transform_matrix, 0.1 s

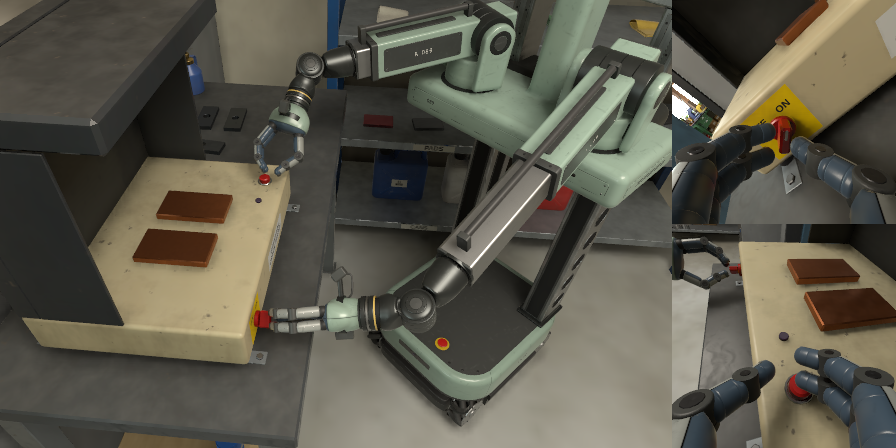R 628 -241 153, 73 37 -58, 54 -83 14, 16, tips 0 -16 143, 12 17 145, -12 17 145. L 816 45 72, 69 -69 -21, -60 -40 -69, 12, tips 0 14 143, 12 -15 145, -12 -15 145. Camera 1079 494 775, -48 -55 -68, -77 64 2
right matrix: 0.427 0.540 0.726 0.628 0.416 -0.829 0.373 -0.241 0.803 0.143 -0.578 0.153; gripper: 0.016; thumb: 0.000 -0.016 0.143; index: 0.012 0.017 0.145; middle: -0.012 0.017 0.145
left matrix: -0.394 -0.604 0.693 0.816 -0.606 -0.396 -0.690 0.045 0.692 -0.691 -0.210 0.072; gripper: 0.012; thumb: 0.000 0.014 0.143; index: 0.012 -0.015 0.145; middle: -0.012 -0.015 0.145

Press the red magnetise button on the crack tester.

right matrix: 0.425 0.540 0.726 0.627 0.417 -0.829 0.373 -0.240 0.804 0.144 -0.577 0.146; gripper: 0.024; thumb: 0.000 -0.021 0.145; index: 0.012 0.020 0.147; middle: -0.012 0.020 0.147
left matrix: -0.393 -0.606 0.692 0.821 -0.604 -0.397 -0.691 0.040 0.693 -0.690 -0.210 0.071; gripper: 0.024; thumb: 0.000 0.021 0.146; index: 0.012 -0.020 0.147; middle: -0.012 -0.020 0.147
